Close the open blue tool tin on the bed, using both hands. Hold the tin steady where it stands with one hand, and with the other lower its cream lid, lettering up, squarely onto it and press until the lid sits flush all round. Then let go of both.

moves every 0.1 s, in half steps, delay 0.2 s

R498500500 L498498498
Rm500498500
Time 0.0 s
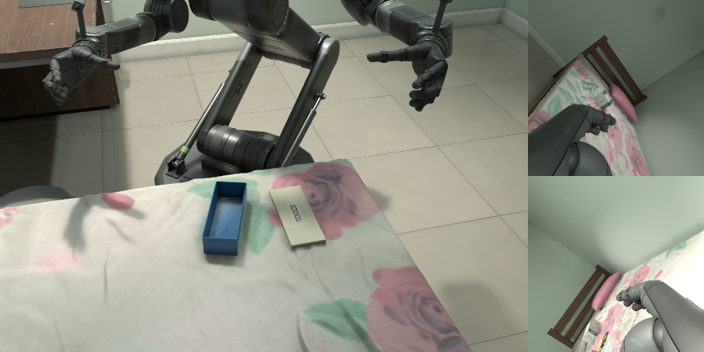C538 R415618485567492426426498433096t515488623i521606624m504606625r487607622l472604602e434633606 L556605460412495452452495588096t515512623i521394624m504394625r487393622l472396602e563614579

Ri498500500m500481499r500489501l500498501
R498500498i496500500m500456485r500458494l502476507
Ri495500500m502444462r502436467l506446496
Rm502457456r503448447l507438468
Ri498500500m502481467r502476454l504461454
Rr501496475l502487462
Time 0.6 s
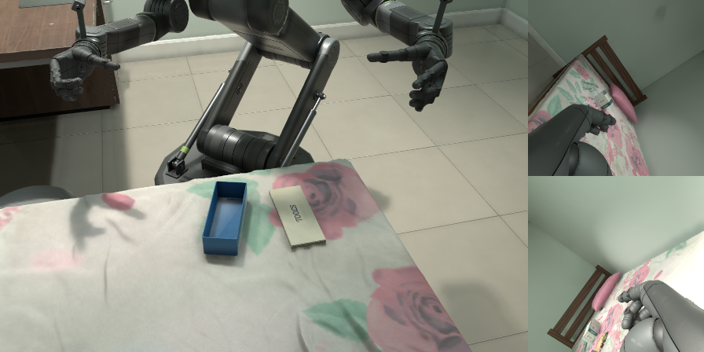C538 R415618485567492426426498433073t515488623i516605624m505548592r489544592l477551599e434633606 L556605460412495452452495588096t515512623i521394624m504394625r487393622l472396602e563614578

Rm500499494r500500493l500501484
Rm500500496l501500495
Rr500500498 Lm500502500
Rl500500498 Li498500500m500519499r500511501l500502501
Li496500500m500544485r500542494l502524507
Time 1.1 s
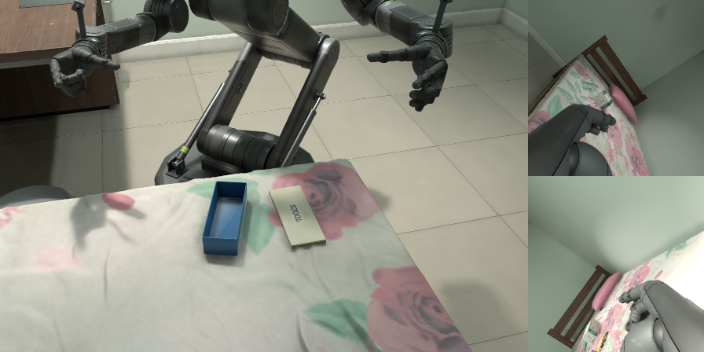C538 R415618485567492426426498433072t515488623i516605624m506544576r490540568l479539561e434633606 L556605460412495452452495588096t515512623i521394624m504394625r487393622l472396602e563614578

Rl500500499 Li495500500m502556462r502564467l506554496
Lm502543456r503553448l507562468
Li498500500m502519468r502525453l504539454
Lm501505486r501504475l502513462
Lm500501493l500499483
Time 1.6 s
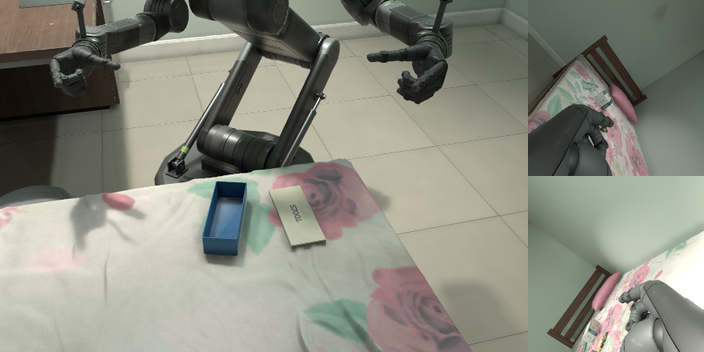C538 R415618485567492426426498433072t515488623i516605624m506544575r490540566l478539560e434633606 L556605460412495452452495588072t515512623i516396624m506455586r490460582l478458588e563614579

Li499500500m500500495r500500497
R515502495497500507500t500501500i500499500e491500506 L494502499499502494500t500499500
R544506487495498515500e476502511 L490510500496506489500l501500499
R567512480491496526500e463502510 L485516499492512481500
R575516478489494533500e465502501 L483520497489514478500
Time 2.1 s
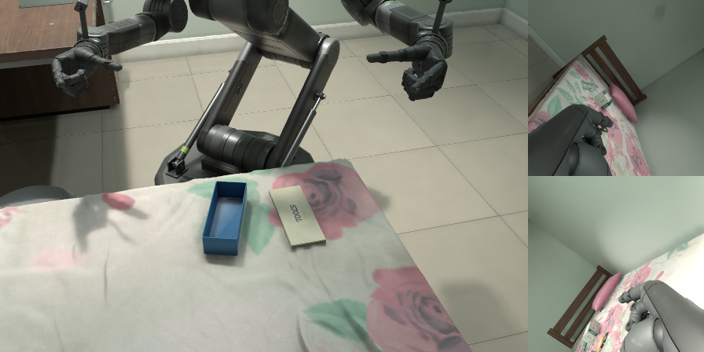C538 R418618484567494426426494433071t515488623i516604624m506544575r490540566l478539560e434633607 L556605460412497453453496588071t515512623i515395624m506456575r490460567l478461561e563614578

R574518480487494537500e476502495 L481522498486514474500
R568518482489494537500e499502488 L479526498486514474500
R562516485489494537500e515500485 L479524498488516474500
R557514488487494537500e515498485 L479524498488516474500
R551516489485494538500e503498487 L479524498488516472500
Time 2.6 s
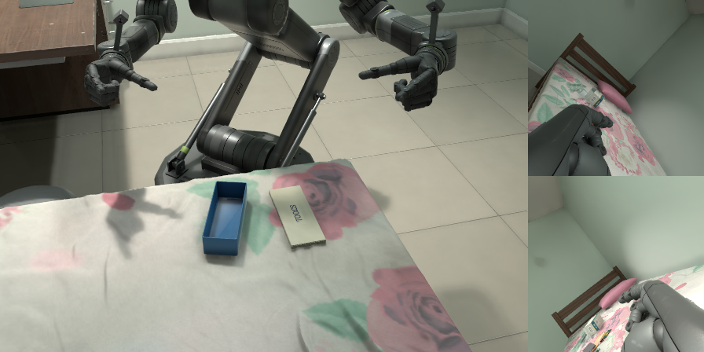C538 R436623480570508429435467432070t515489623i516604624m506544575r490540566l478539560e428634606 L552612461408511463465514593071t515511623i515395624m506456574r490460566l479461560e562617574

R545516491485494538500e495500487 L479524498488516472500
R541514491487496537500e491500488 L479524498488516474500
R540516494488496539500e487502488 L477524499488516474500
R536516497488494539500e483500489 L477524499486516474500
R534516497487494537500e491500488 L477524499486516472500
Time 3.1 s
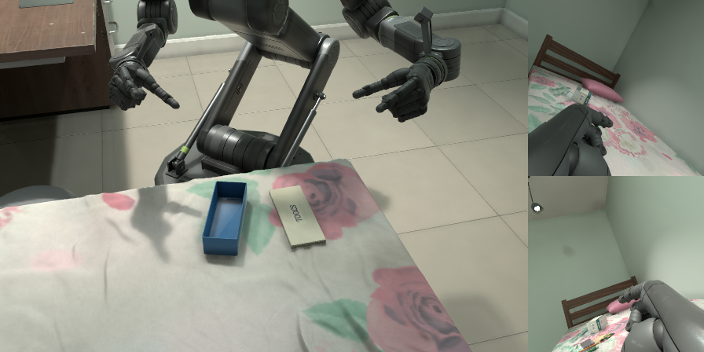C538 R449627477569522431453441435070t515489623i516604624m506544575r490540566l478539560e429634603 L547619461408529475484530594071t515511623i515395624m506456574r490460566l479461560e563618568

R532514495487494537500 L477524499488516474500
R532516497487494537500e494500489 L478524501488516474500
R528516498487494537500e485500489 L480524500488516474500
R524518499489496537500 L477524499488516472500
R524518499489496537500 L475524499488514472500
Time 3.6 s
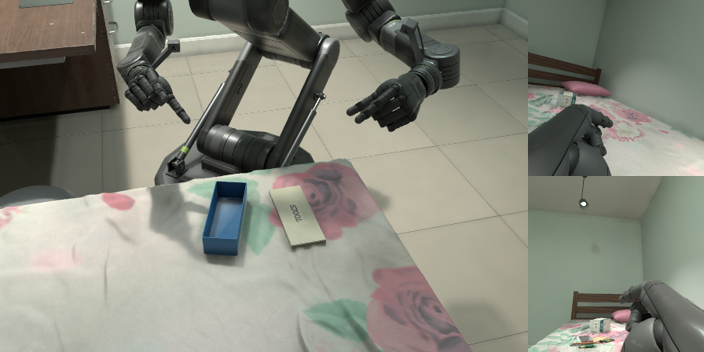C538 R458632476562537431480422441070t515489623i516604624m506544575r490540566l478539560e427634600 L542627461414548483505542591071t515511623i515395624m506456574r490460566l479461560e564619564

R525516501487494537500 L475524499486516472500
R525516501487494537500 L478524501486516474500
R523516501487494537500 L478526501488516474500
R522518499487494537500 L478526501488514474500
R520518500487494537500 L476524501488516472500
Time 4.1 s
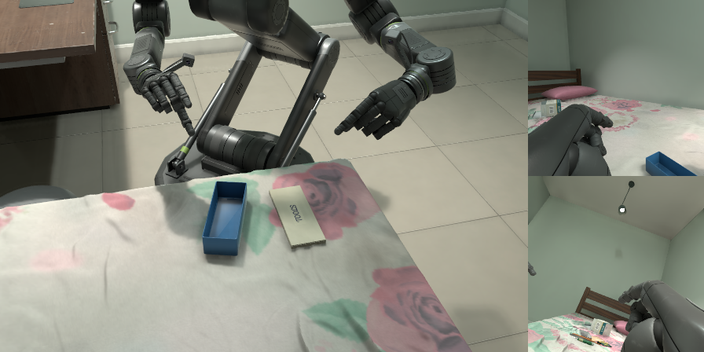C538 R464637476551548429510414449070t515489623i516604624m506544575r490540566l478539560e426633598 L537634461425565488528548583071t515511623i515395624m506456574r490460566l479461560e566619561

R521520502487494537500 L475524499486516472500
R519520504487494537500 L476524501486516474500
R517520505487494537500 L476526501488516474500
R517518503487494537500e480498490 L476526501488516474500
R519520502489494537500 L476524501488516474500
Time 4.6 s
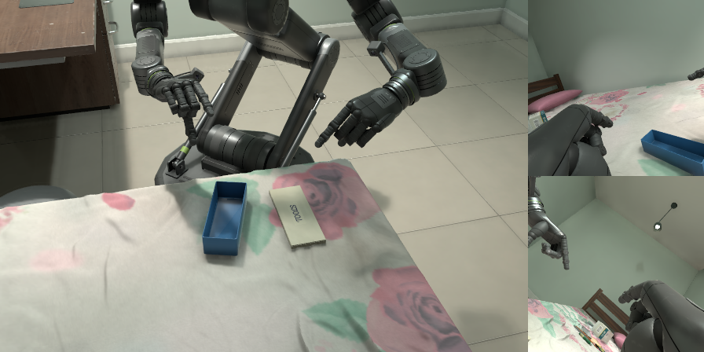C538 R469642477537555425541418461070t515489623i516604624m506544575r490540566l478539560e425633596 L532642461441580489550547572071t515511623i515395624m506456574r490460566l479461560e567618558

R519522502489496537500 L476524501486516474500
R517522503487496537500 L478526501486514472500
R515522505487494537500 L478528503486514472500
R517522505487494537500 L476526503488516474500
R517524505487494537500 L476526503488516474500
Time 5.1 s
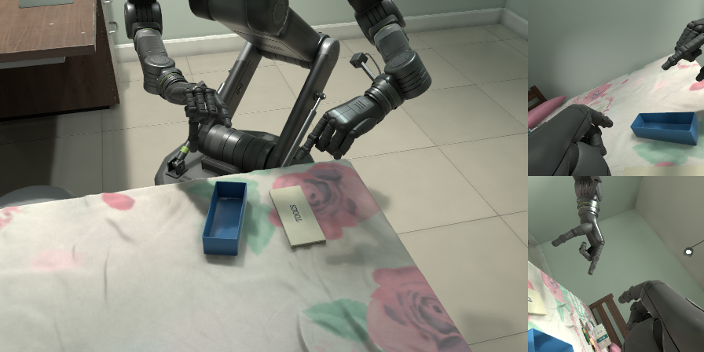C538 R474648477520556420570435472070t515489623i516604624m506544575r490540566l478539560e420633594 L526650461462591486572539558071t515511623i515395624m506456574r490460566l479461560e568618556

R517524503487494537500 L476526501486516474500
R515526503489494537500 L476528503486516474500
R515526505489494537500 L476528503488516472500
R516528507487494537500 L478528503488516472500
R515528505487494537500 L478526503488516474500
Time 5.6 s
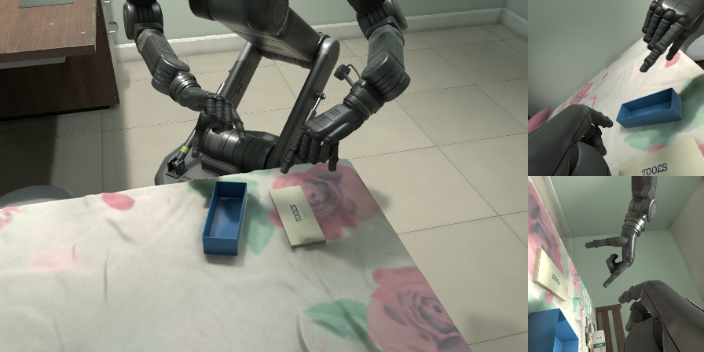C538 R478654478508552415588456481070t515489623i516604624m506544575r490540566l478539560e421633593 L522657462479596480585528544071t515511623i515395624m506456574r490460566l479461560e569617555

R515528505487494537500 L476528503486514474500
R515528505489496535500e514500497 L478528503486514474500
R513526505489496533500e507500496 L480526502489514476500
R511522502492496528500e507500494 L484522501490512480500
R509520502493496524500e509498496 L486518501492510483500
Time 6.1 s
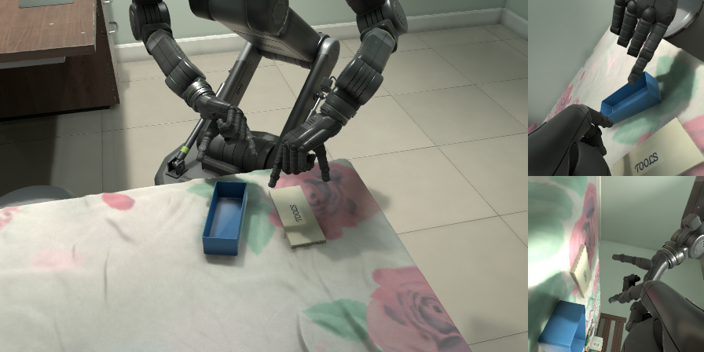C538 R481661479496543410598486489070t515489623i516604624m506544575r490540566l478539560e425633593 L518664462498596471595511530071t515511623i515395624m506456574r490460566l479461560e569618552

R507514503495498515500e505498497 L490512502496508489500
Re502500498 L496506501
hold
hold
hold
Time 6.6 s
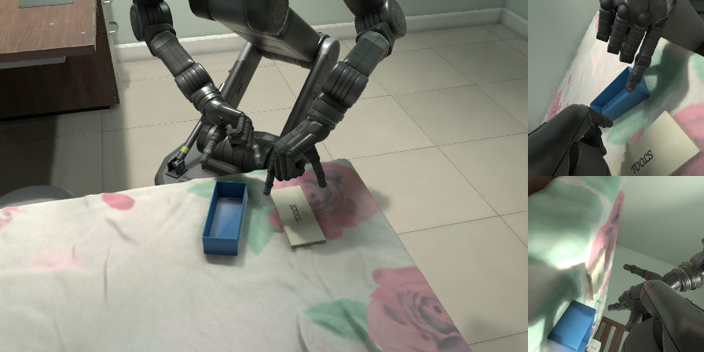C538 R483665480492537408600500491070t515489623i516604624m506544575r490540566l478539560e426633592 L516668462506594467597502523071t515511623i515395624m506456574r490460566l479461560e568619551

hold
L498498500
R496498499
hold
hold
R498498500
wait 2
R500520492t500505501i499496501 L499522496t500494501i500504501
R501540484 L500544492
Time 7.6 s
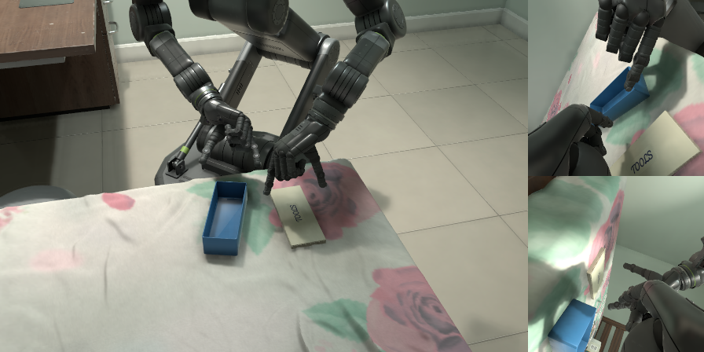C538 R483665479492538408600500491070t515489623i516604624m506544575r490540566l478539560e426633592 L516668462506594467597502523071t515511623i515395624m506456574r490460566l479461560e568619551

R499552478500500502500t500504501 L502552489i500505501
R498548480i500499501 L502542489t500495501i500505501l500500499
R497540484 L500534492t500499500i500502500
R498532488 L501526494
R500524490 L501520496498500498500
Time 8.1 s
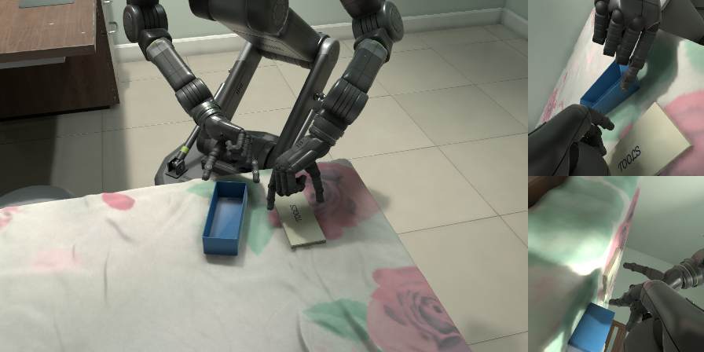C538 R483675475492538408600501491064t515493624i515601625m506544575r490540566l478539560e423631582 L516678460506594467597502523060t515504624i515402626m506456574r490460566l479461560e565620549

R500518492 L500514498
R499510494 L500506498
L500502500
hold
hold
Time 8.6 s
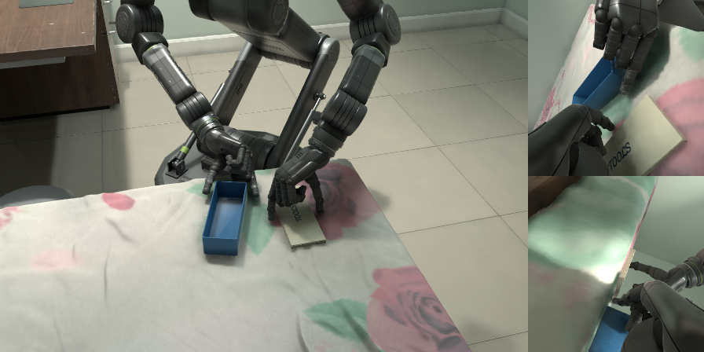C538 R483680473492538408600500491064t515493624i515601625m506544575r490540566l478539560e422629577 L516682459507594466597502523061t515505624i515402625m506456574r490460566l479461559e564621548

Lt500500501
hold
R500498500
Lt501499500
hold
hold
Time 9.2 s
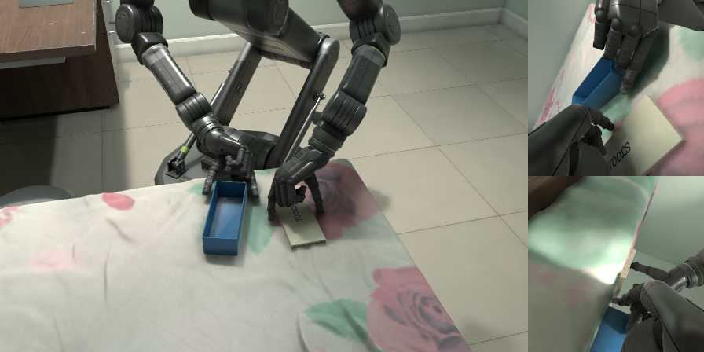C538 R483680473492538408600500491064t515493624i515601625m506544575r490540566l478539560e422629577 L516682459507594466597501523061t514505625i515402625m506456574r490460566l479461559e564621548

Rt500507500i500496500 Lt501496500i500507500
Rt500512500i500490500 Lt501490500i500512500
Rt500512500i500489500 Lt501488500i500513500
Rt500512500i500490500 Lt501487500i500513500
Rt500513500i500489500 Lt501487500i500513500
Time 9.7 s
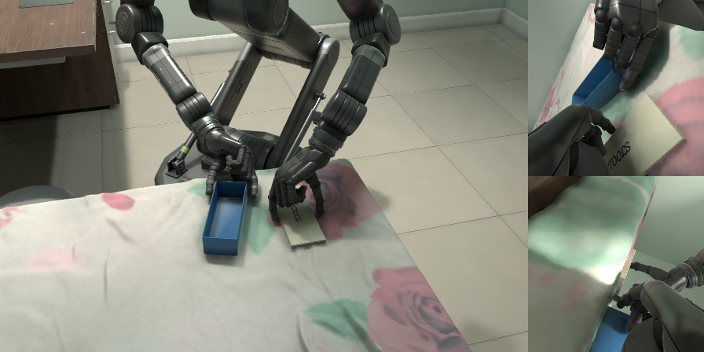C538 R483680473492538408600500491051t515502624i515593626m506544575r490540566l478539560e422629577 L517682459507594466597501523054t514502624i515410625m506456574r490460566l479461559e564621548

Rt500513500i500489500 Lt502495500i501504500
Rt500502500i500499500 Lt502492501i501506500m500500499r500499499
Rt500508500i501492500m500500497r500501498l501500498 Lt503485501i502513500m500500497r500500497l500500497
Rt501515499i502485500r500500497 Lt503479500i502518499l501500497
Rt501517498i502482499m500500497r500500497l501500497 Lm500500497r500500497
Rt501518498i501482499m500500497r500500497 Lm500500497r500500497l501499498
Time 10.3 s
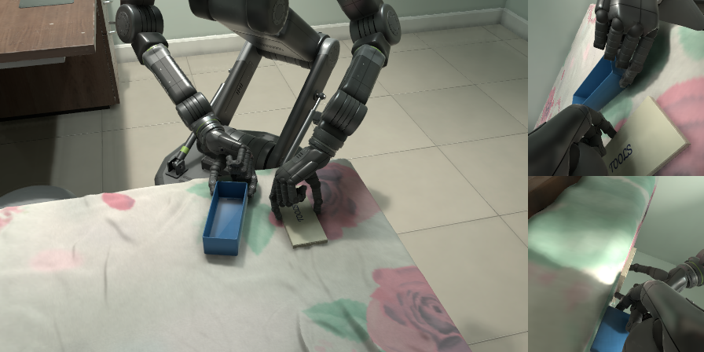C538 R483680473492538408600500491040t515510625i515586626m506544572r490540564l479539558e422629577 L517682459507594465597501523045t513496624i515416626m506456572r490460564l479461557e564621548

Rm500500497r500500497l501500497 Lm500500497r500500497l501500498
Rm500500497r500500497 Lm500500497r500500497l500500498
Rm500500497r500500497l500500498 Lm500500497r500500497l500500498
Rt501517498m500500497r500501497l500500498
Lm500500497r500499497l500499498
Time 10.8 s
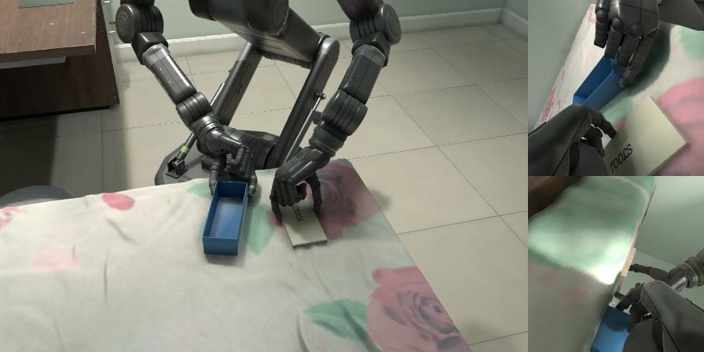C538 R483680473492538408600500491039t515511625i515586626m506544568r490540560l479539555e422629577 L517682459507594465597501523045t513496624i515417626m506456568r490460560l479460554e564621548

Rm501500497r500501498l500501498
Li501518498m500500497l500499498
hold
Rm500501498r499501499l500501499 Lm500499498r500499499l500499499
hold
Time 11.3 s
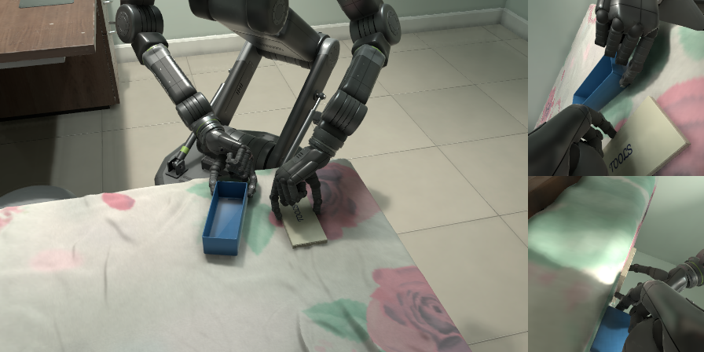C538 R483680473492538408600500491039t515511624i515586626m507544564r490541557l479540552e422629577 L516682459507594466597501523045t513496624i514417625m506456563r490459557l478459551e564621548

L498492500
Rr500501499l500501499 L498474500r499498499
L498446498500502502500e512492498
L493422497500510500500e520484488
L474414491500516500500
L447422481500520500500t500480499
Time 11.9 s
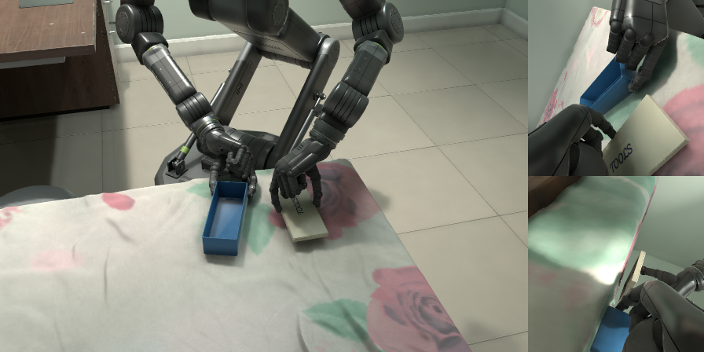C538 R483680473492538408600500491040t515511624i515586626m507545563r490542556l478542551e422629577 L516673459505594466598502520045t515496624i514417625m506455563r490457556l478458551e567619548

L422444471500520500500
L408468462500522500500
L400488462500522500500
L398496464500520500500e437520425
L406502473500518502500
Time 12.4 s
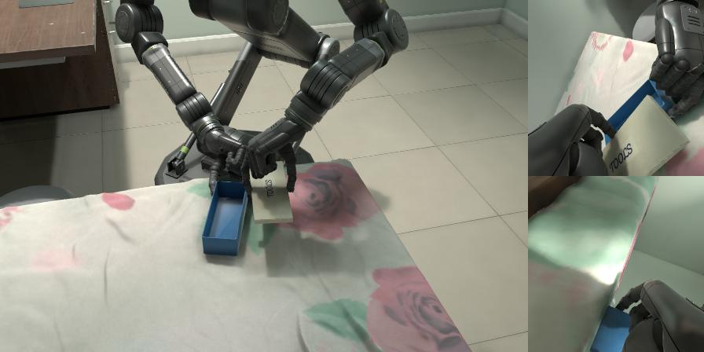C538 R483680473492538408600500491040t515511624i515586626m507545563r490542556l478542551e422628577 L500661452500594465600501504045t514496624i514417625m506455563r490457556l478458551e565619534

L418508491500516502500
L445514510500510500500
L471516527
L491514526t499481499i502518498
L499506516
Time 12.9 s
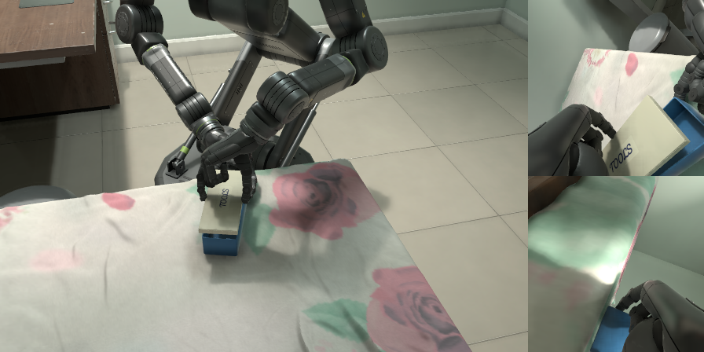C538 R483680473492538408600500491040t515511624i515586626m507545563r490542556l478542551e422629577 L480663449496594466600501491045t514496624i514417625m506455563r490457556l478458551e552623521

hold
hold
L498498502
L505504503501500504500
L513514503502500512500t502481499
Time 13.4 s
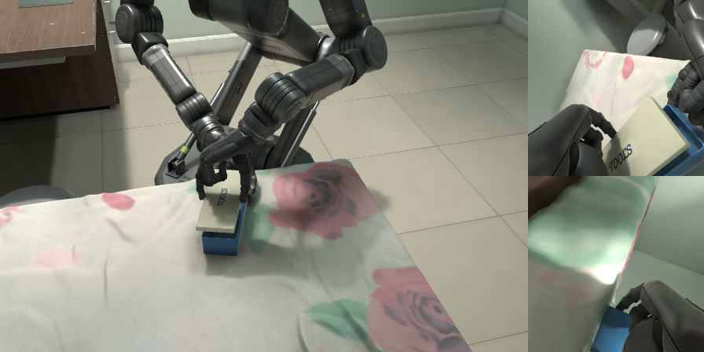C538 R483680473492538408600500491040t515511624i515586626m507545563r490542556l478542551e422629577 L479665452495594466600502491045t512496624i515417626m506455563r490457556l478458551e552624524

L517522503503500516500
L511520502503500514500
L503514504504500509500
L498510502
L499506504
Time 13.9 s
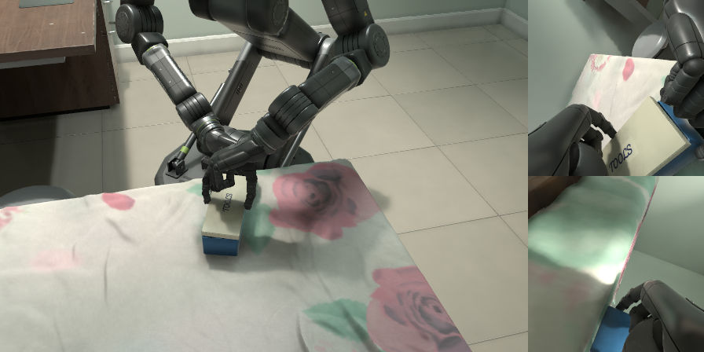C538 R483680473492538408600500491040t515511624i515586626m507545563r490542556l478542551e422629577 L482669452486594468599512491045t513496624i515417626m506455563r490457556l478458551e554624527

L500502508498500498500
L498500511496500499500
L495500507
L493500504498500500500
L492500500498502500500t503480500
